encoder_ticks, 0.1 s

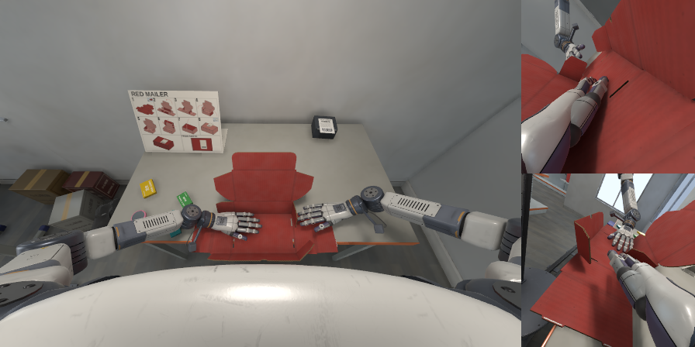R joints 38 62 -85 88 135 -50 -101, 335 -244 791, -20 26 -94, 3 96 26, 29, tips 55 104 74, 27 144 97, 4 153 102, -18 145 98, -40 123 85. L joints 26 46 -79 88 127 -30 -111, 338 95 731, 6 -35 -93, 7 93 -35, 31, tips 56 -104 74, 29 -145 93, 5 -156 99, -18 -146 97, -40 -123 85. Torso joints 796. Base. Head 0 56. Camera 121 1 1496, 56 0 -83, 0 -100 0
2482,2755,1084,3047,3587,1475,894,29,55,104,74,27,144,97,4,153,102,-18,145,98,-40,123,85,2347,2570,1147,3046,3496,1705,789,31,56,-104,74,29,-145,93,5,-156,99,-18,-146,97,-40,-123,85,796,0,0,2048,2048,2684

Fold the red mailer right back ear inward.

2402,2809,1130,3025,3666,1461,783,29,55,104,74,27,143,97,6,153,101,-17,145,98,-40,122,85,2358,2569,1131,3045,3479,1718,808,27,56,-103,75,29,-141,98,3,-150,105,-18,-144,99,-40,-123,85,796,0,0,2048,2047,2684
